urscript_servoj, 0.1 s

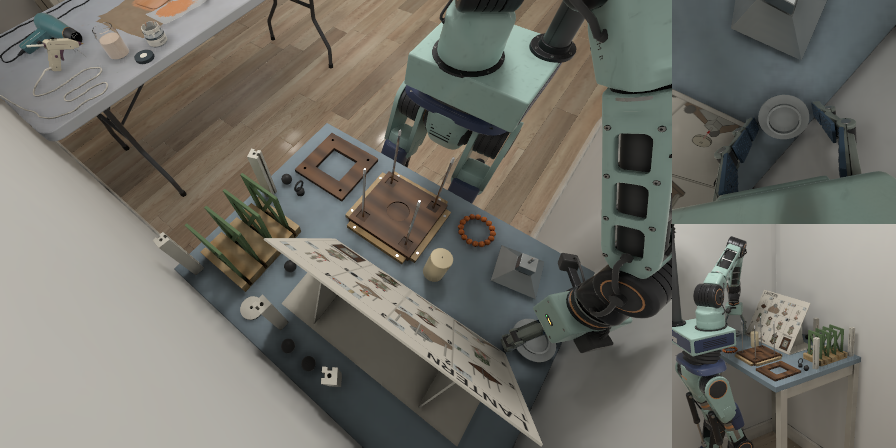R joints -32 55 22 93 -34 32 24, 402 415 27, 6 7 -100, -75 66 0, 94. Torso joints 434. Base. Camera 692 203 698, -33 -33 -88, -63 78 -6
servoj([-0.5621, 0.9674, 0.3812, 1.6299, -0.5894, 0.5591, 0.4206])
rq_move(81)
set_torso([0.434])
set_base([0.000, 0.000, 0.0000])

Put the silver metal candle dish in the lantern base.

rq_move(129)
set_base([0.000, 0.000, 0.0001])
